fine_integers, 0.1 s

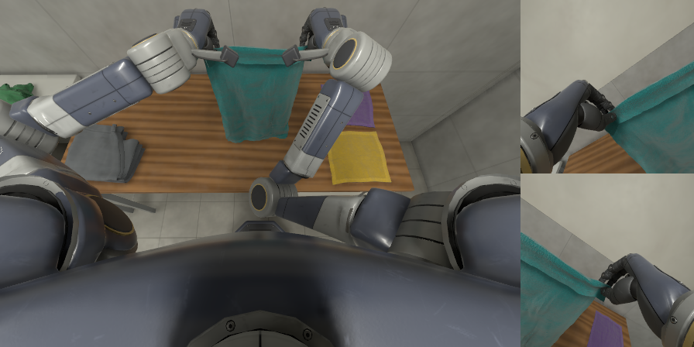R 561 -119 1278, 53 8 -84, 84 4 54, 1, tips 13 39 124, 26 54 125, 4 56 127, -13 50 123, -28 49 109. L 559 121 1277, 53 -8 -84, -84 5 -53, 1, tips 18 -37 125, 23 -54 127, 5 -53 125, -13 -47 122, -27 -49 109. Base. Head 0 69. Camera 89 2 1600, 36 0 -93, 0 -100 0
56082,-11937,127826,18579,19869,6294,140,1312,3859,12415,2568,5364,12518,406,5634,12750,-1329,5007,12295,-2762,4918,10922,55892,12068,127690,-18598,19939,-6236,138,1838,-3680,12475,2265,-5362,12663,460,-5272,12542,-1281,-4729,12200,-2715,-4925,10932,0,0,0,-13,12012

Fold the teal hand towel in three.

55703,-12020,127768,18621,19923,6211,0,1856,7077,10809,1996,3762,11768,487,4180,12010,-1263,4800,12169,-2753,4915,10922,55585,12277,127593,-18601,19934,-6182,0,1895,-7081,10820,1860,-3092,11691,423,-4441,12074,-1281,-4805,12184,-2751,-4997,10931,6,24,1,-4,11992
